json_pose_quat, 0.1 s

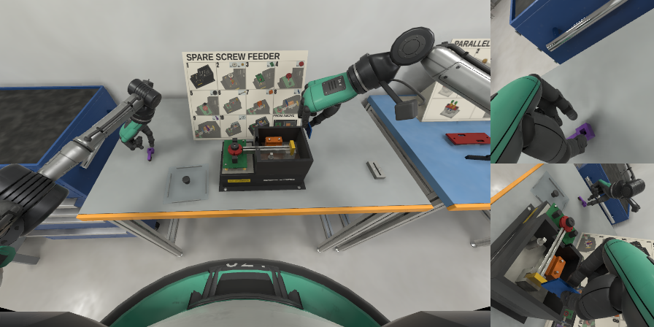R 445 -165 1105, 29 -1 -96, -2 100 -1, 0, tips 15 39 124, 16 53 126, 6 45 64, -10 42 57, -22 41 52. L 523 361 938, 2 -8 -100, 20 -98 8, 11, tips 15 -28 124, 15 -66 126, 6 -43 74, -10 -40 66, -21 -39 60. Base. Head 0 52. Camera 86 0 1415, 60 0 -80, 0 -100 0
{"right": {"position": [0.445, -0.165, 1.105], "rotation": [0.147, -0.012, 0.989, -0.005], "gripper": 0.000, "thumb": [0.015, 0.039, 0.124], "index": [0.016, 0.053, 0.126], "middle": [0.006, 0.045, 0.064], "ring": [-0.010, 0.042, 0.057], "little": [-0.022, 0.041, 0.052]}, "left": {"position": [0.523, 0.361, 0.938], "rotation": [0.041, 0.994, 0.099, 0.008], "gripper": 0.011, "thumb": [0.015, -0.028, 0.124], "index": [0.015, -0.066, 0.126], "middle": [0.006, -0.043, 0.074], "ring": [-0.010, -0.040, 0.066], "little": [-0.021, -0.039, 0.060]}, "base": [0.000, 0.000, 0.000], "head": [-0.001, 0.907]}

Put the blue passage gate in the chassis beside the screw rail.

{"right": {"position": [0.445, -0.110, 1.100], "rotation": [0.148, -0.012, 0.989, -0.004], "thumb": [0.016, 0.046, 0.122], "index": [0.017, 0.045, 0.123], "middle": [0.006, 0.045, 0.065], "ring": [-0.010, 0.043, 0.057], "little": [-0.021, 0.041, 0.052]}, "left": {"position": [0.523, 0.361, 0.939], "middle": [0.006, -0.044, 0.074], "ring": [-0.010, -0.040, 0.065]}}
